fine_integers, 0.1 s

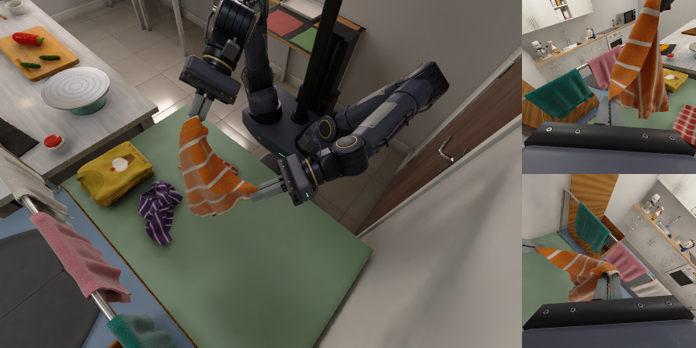R 583 52 1350, 81 22 -55, 54 -64 54, 3. L 569 221 1240, 78 -50 -37, -62 -72 -32, 2. Base. Camera 773 366 1747, -43 -29 -86, -65 75 7
58330,5232,135047,23006,12069,13645,279,56855,22065,124008,22424,-11153,16855,181,0,0,0

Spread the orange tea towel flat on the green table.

59109,5294,133950,22050,13607,13009,565,57813,23956,124555,22676,-13770,16394,0,-7,-14,-1
